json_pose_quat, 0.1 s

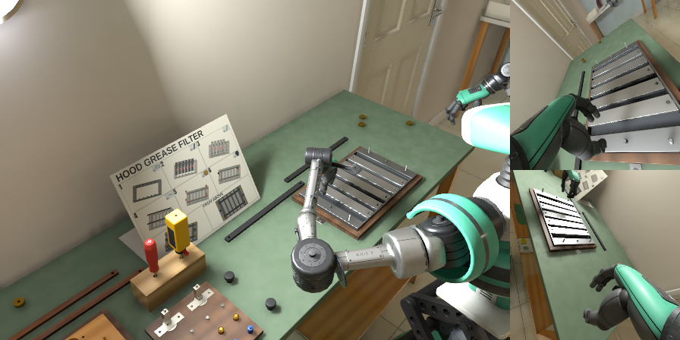R 469 -405 152, 0 0 -100, 63 78 0, 40, tips 14 20 124, 24 74 126, 7 75 125, -10 40 66, -21 40 59. L 494 178 87, 5 -4 -100, -58 81 -6, 39, tips 15 -20 124, 24 -74 125, 6 -74 125, -10 -42 62, -22 -40 56. Base. Camera -284 938 991, 66 -42 -62, -53 -85 1
{"right": {"position": [0.469, -0.405, 0.152], "rotation": [0.000, 0.334, 0.942, -0.001], "gripper": 0.040, "thumb": [0.014, 0.020, 0.124], "index": [0.024, 0.074, 0.126], "middle": [0.007, 0.075, 0.125], "ring": [-0.010, 0.040, 0.066], "little": [-0.021, 0.040, 0.059]}, "left": {"position": [0.494, 0.178, 0.087], "rotation": [0.016, -0.308, 0.951, -0.025], "gripper": 0.039, "thumb": [0.015, -0.020, 0.124], "index": [0.024, -0.074, 0.125], "middle": [0.006, -0.074, 0.125], "ring": [-0.010, -0.042, 0.062], "little": [-0.022, -0.040, 0.056]}, "base": [0.000, 0.000, 0.000]}

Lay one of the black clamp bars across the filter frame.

{"right": {"thumb": [0.015, 0.020, 0.124], "little": [-0.022, 0.040, 0.058]}, "left": {"position": [0.512, 0.216, 0.088], "rotation": [0.014, -0.437, 0.899, -0.015], "gripper": 0.040, "ring": [-0.010, -0.041, 0.063], "little": [-0.022, -0.040, 0.058]}}
